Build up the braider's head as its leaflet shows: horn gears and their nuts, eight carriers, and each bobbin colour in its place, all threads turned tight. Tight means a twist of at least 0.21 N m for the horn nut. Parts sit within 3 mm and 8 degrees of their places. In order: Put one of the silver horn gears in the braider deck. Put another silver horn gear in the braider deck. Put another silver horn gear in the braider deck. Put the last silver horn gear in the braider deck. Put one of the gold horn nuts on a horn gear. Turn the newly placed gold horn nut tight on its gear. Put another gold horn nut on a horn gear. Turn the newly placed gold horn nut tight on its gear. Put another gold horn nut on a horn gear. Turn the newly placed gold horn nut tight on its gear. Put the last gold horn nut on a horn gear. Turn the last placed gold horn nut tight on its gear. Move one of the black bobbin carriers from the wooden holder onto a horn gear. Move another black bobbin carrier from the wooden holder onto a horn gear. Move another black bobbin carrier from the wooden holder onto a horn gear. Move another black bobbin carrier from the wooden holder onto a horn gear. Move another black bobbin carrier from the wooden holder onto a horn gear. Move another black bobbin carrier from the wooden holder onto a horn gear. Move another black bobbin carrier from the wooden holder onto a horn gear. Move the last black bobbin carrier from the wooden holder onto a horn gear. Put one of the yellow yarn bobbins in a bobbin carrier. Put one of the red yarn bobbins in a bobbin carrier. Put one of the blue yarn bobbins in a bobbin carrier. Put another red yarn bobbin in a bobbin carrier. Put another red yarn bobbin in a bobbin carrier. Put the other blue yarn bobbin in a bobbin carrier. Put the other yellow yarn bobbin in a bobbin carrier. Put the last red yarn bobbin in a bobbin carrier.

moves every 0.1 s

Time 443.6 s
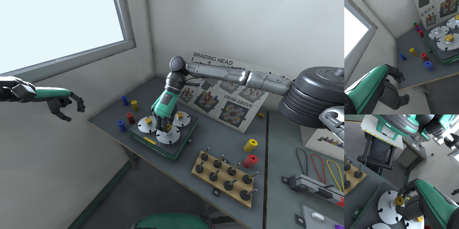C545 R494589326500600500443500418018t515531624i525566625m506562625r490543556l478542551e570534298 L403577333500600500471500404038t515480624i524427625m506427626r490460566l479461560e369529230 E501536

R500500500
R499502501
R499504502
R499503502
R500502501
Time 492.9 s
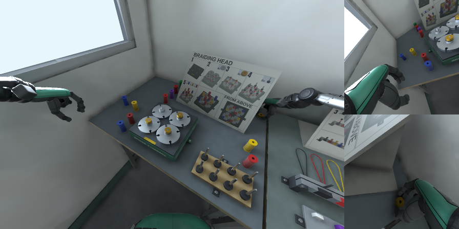C545 R624614366501600500480500598034t515522624i524571626m506571625r490540566l479539559e616537265 L403577334500600500471500404038t515480624i524427625m506427626r490460566l479461560e370529231 E501536

hold
Rt500503500i500497500m500498500
Rt500509500i500495500m500492500
Rt500511500i500494500m500490500
Rt500507500i500494500m500495500
Rt500508499i500494500
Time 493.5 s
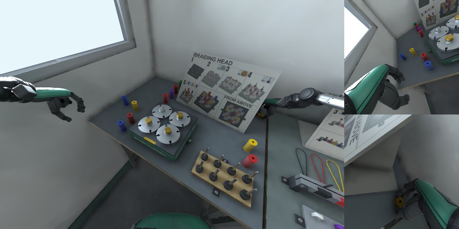C545 R624613365501600500480500598023t515526625i524565626m506563625r490540566l479539559e616537265 L403577334500600500471500404038t515480624i524427625m506427626r490460566l479461560e370529231 E501536

Rt501511497i500496499m500497499r500500499l500500499
Rt502520494i499493497m500492497r500500497l500500497
Rt502523492i498492496m500491496
R500501501t502521493r500500497
R499494502t502522493i498489497m499491496r500500497l501501498
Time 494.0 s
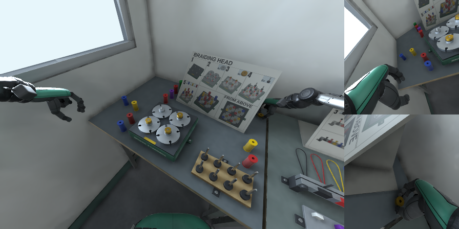C545 R624614365501600500480500598019t515530624i523564625m507562625r490540563l479539557e616537265 L403577334500600500471500404038t515480624i524427625m506427626r490460566l479461560e370529231 E501536

R498486503t502524492i499487497m499489496l501501498
R497478500t502522493i499488497m499490496r500500497l501501498
R497474493500500501500t501517495i499490497m500492497l500500498
R497472482t501516495m500493497r500501497l500500498
R496471472t501515496i498491498l500500498
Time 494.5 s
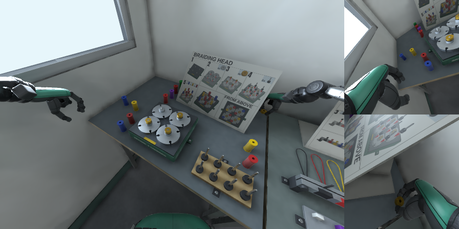C545 R623605364500600500480500598019t515530624i524564625m506562625r490540559l479540554e619533259 L403577333500600500471500404038t515480624i524427625m506427626r490460566l479461560e370529230 E501536

R494472461r500501498l500501498
R491474453t501517495i498491497r500501498
R487477448t501519494i499490497m500492497l500501499
R483480448r499501499
R479484449t502518494i499491497m500493497r499502499
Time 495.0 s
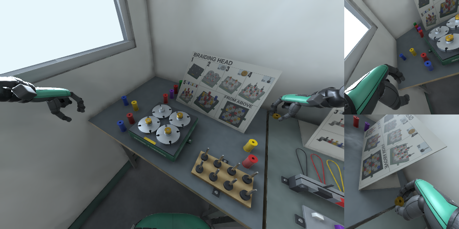C545 R618592343500600501481499598019t515529624i524564626m506562625r490542556l478541551e626535233 L403577334500600500471500404038t515480624i524427625m506427626r490460566l479461560e369529231 E501536

R475486450t502518495e499519451
R470488452e496522456
R465489456
R459491462499499500500
R453493468499498500500
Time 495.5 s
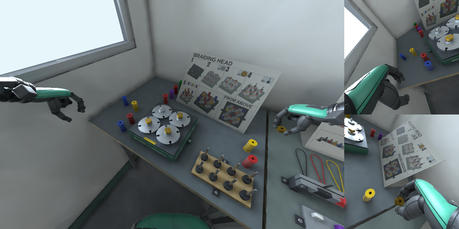C545 R601586318501600501481499598019t515529625i524564625m507562625r490543556l478542551e624544212 L403577334500600500471500404038t515480624i524427625m506427626r490460566l479461560e369529231 E501536

R448495479499495500500
R445496488499491501500e502498509
R443498497499486501500
R443498504499483501500
R444498510499479500500t502514496i499492498m499494498
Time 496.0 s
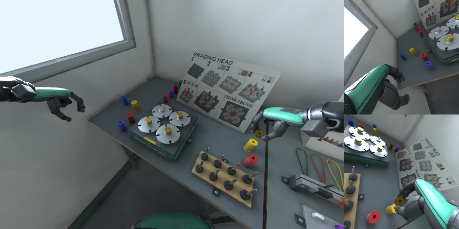C545 R574584313500600500464500593019t515529625i524564625m507562625r490543556l478542551e626541217 L403577333500600500471500404038t515480624i524427625m506427626r490460566l479461560e370529230 E501536

R446498515500476500500t502516495m499493497
R447499519500474501500t502517495i498491497
R448498523500472501500
R450498527500470501500e485475564
R452498529500470501500e477476564
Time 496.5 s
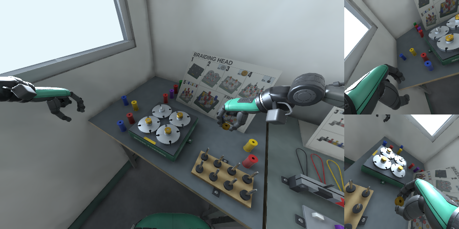C545 R547583323501600499426501567019t515530625i523564625m506562625r490543556l478542551e623529247 L403577333500600500471500404038t515480624i524427625m506427626r490460566l479461560e370529230 E501536

R453498531501470501500t502518494i499490497m500492497
R452499532501470501500
R452500533501470501500
R452500532501471501500
R452500531501473501500t501519494i498489497e450506550
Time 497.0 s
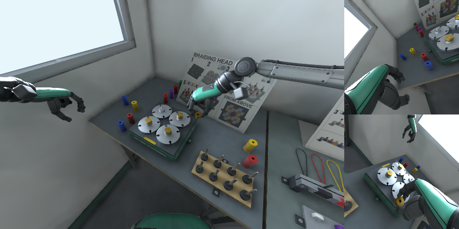C545 R524583339501600499402501522019t515530624i524564625m506562625r490543556l478542551e606525277 L403577334500600500471500404038t515480624i524427625m506427626r490460566l479461560e370529230 E501536

R451500530501476501500e445506545
R450499530501479501500e441508539
R450498530501482501500e437511533
R451500529501487500500e433510527
R453502528501491500500t502518495e431510520
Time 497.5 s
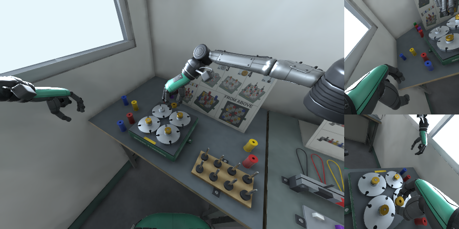C545 R499583354500600499401500487019t515530624i524564626m506562625r490543556l478542551e575529296 L403577333500600500471500404038t515480624i524427625m506427626r490460566l479461560e370529230 E501536

R463505523501495500500e442510512
R474510517e456510506
R486514511
R492514507t501517495i499491497m500493497
R497509503
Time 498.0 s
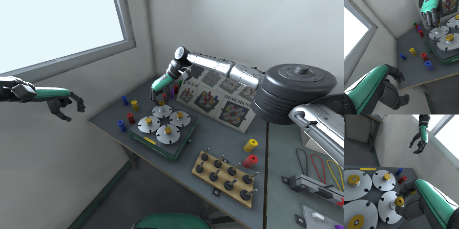C545 R486587361500600500402500482019t515529625i524564626m506562625r490543556l478542551e554534300 L403577333500600500471500404038t515480624i524427625m506427626r490460566l479461560e370529230 E501536

R499503501t501516495
Rt501511497i499493498m500496498
hold
Rt501512497
Rt501513497m500495499
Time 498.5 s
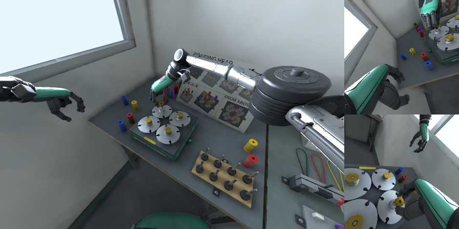C545 R486589362500600500402500482019t514529625i524564625m506562625r490543556l478542551e554535300 L403577333500600500471500404038t515480624i524427625m506427626r490460566l479461560e370529230 E501536

Ri498493498m500495498
hold
R500501501
R500503501
R500504500
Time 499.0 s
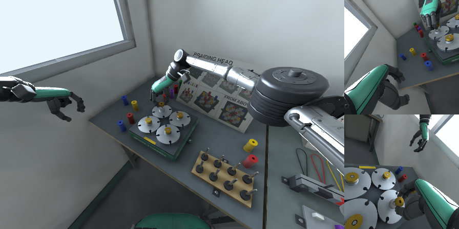C545 R486590362500600500402500482019t514529625i523564625m506562625r490543556l478542551e553535300 L403577333500600500471500404038t515480624i524427625m506427626r490460566l479461560e370529230 E501536

R500505499
R500506499
R500506500
hold
hold
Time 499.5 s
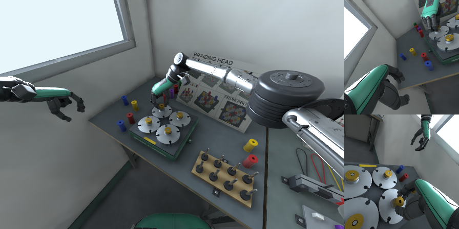C545 R486593362500600500402500482019t514529625i523564625m506562625r490543556l478542551e553536300 L403577333500600500471500404038t515480624i524427625m506427626r490460566l479461560e370529230 E501536

hold
R500502500
R500505500500503500500
R500505500500517500500
R501502500500533500500e540484498
R502501500500543500500t502515496
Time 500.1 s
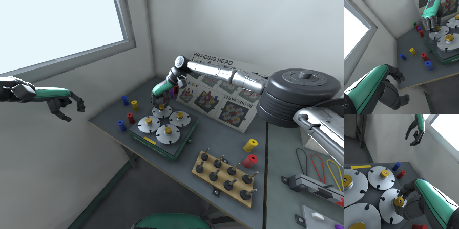C545 R486594362501600500400501504019t514529625i523564625m506562624r490543556l478542551e561534300 L403577333500600500471500404038t515480624i524427625m506427626r490460566l479461560e370529231 E501536

R501501500500545500500t502517495i499492497m500494498
R501501500500544500500t502518495i499490497e511456493
R500501499500542500500e489444492
R500502499500541500500t503519494m499493497
R500502499499540500500t503518494e451441483
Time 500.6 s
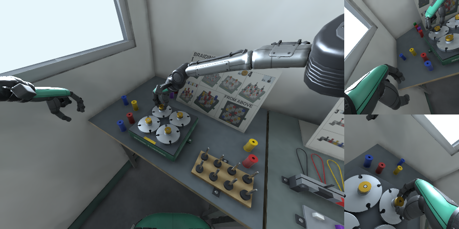C545 R486593362500600500429500570018t513529625i524563625m507562624r490543556l478542551e563511296 L403577333500600500471500404038t515480624i524427625m506427626r490460566l479461560e369529230 E501536

R501501499499540500500e443452481
R501501500500540499500e451471484
R501501500500544499500t504519495i498490497e467492493
R500501500500550499500t503519494m500492497e481511503
R500501499500554499500t503520494i498489497e487525510
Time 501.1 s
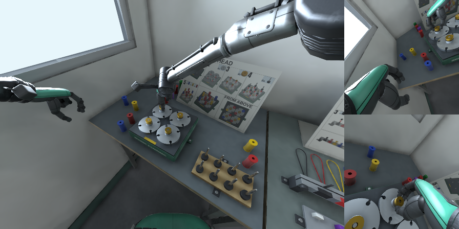C545 R486594362500600500495500600018t515529625i524563625m506561624r490543556l478542551e544500291 L403577334500600500471500404038t515480624i524427625m506427626r490460566l479461560e370529231 E501536

R499501499500555499500m500493498e486539515
R499501500500554499500t503519494i498490497e483549515 Le500501500
R499500500500554499500e477557512
R500501499499540499500t504518495i498492497m500494498
R501501499499520500500m500495498
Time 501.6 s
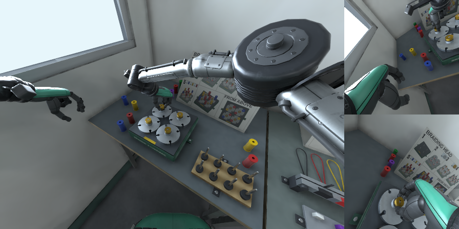C545 R486593361500600501573500568019t513528625i523563625m506561625r490543556l478542551e535521296 L403577333500600500471500404038t515480624i524427625m506427626r490460566l479461560e370529230 E501536

R500501499t505517495
Ri499492498
R500501500499501500500
R500501500t503518495m500494498
hold
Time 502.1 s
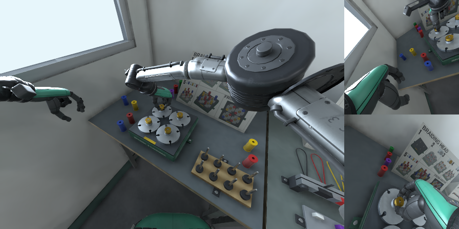C545 R486593361500600500576500565019t515529625i523563625m506561625r490543556l478542551e534522296 L403577333500600500471500404038t515480624i524427625m506427626r490460566l479461560e370529231 E501536

Rt502512497i499494498m500496498
R500501500500499500500t501503500i500499500m500499500e503505502
R500501500500498500500t500499500i500501500m500501500e504506503
R500501500499497500500t500499500i500502500m500502500e506505502
R500501500499491500500t500498500i500502500m500502500e513505504
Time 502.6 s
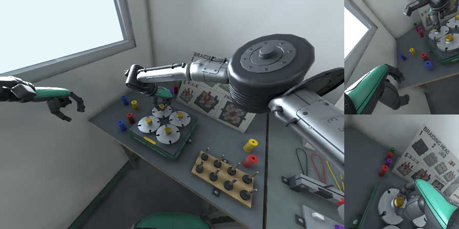C545 R486594361500600500574500567023t514526625i524565625m506563625r490543556l478542551e535523297 L403577333500600500471500404038t515480624i524427625m506427626r490460566l479461560e370529230 E501536

R500501501499473500500t500498500i500503500m500503500e534507508
R501500501500457501500t501494500i500506500m500508500r500499502l500499502
R502499501500449501500t501496499i500505500m500508500r501496503l500500503
R501498500500447501500r500499505l500499503
R499499500500446501500m500502500r500499503l501497504
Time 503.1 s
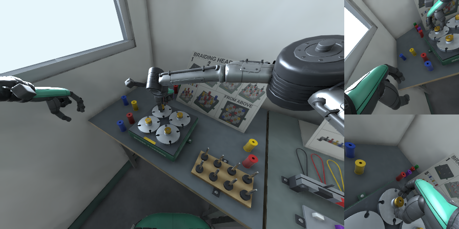C545 R486594362501600500507500600035t515522624i524571625m506572625r490541560l478541554e556523299 L403577333500600500471500404038t515480624i524427625m506427626r490460566l479461560e369529230 E501536

R499500500500447501500r500501505l501498504e542504496
R500500500500450501500r500499505
R500499500500452501500r500499505
R500499501500455502500r500500502l500500502
R500499501500456502500r500500501
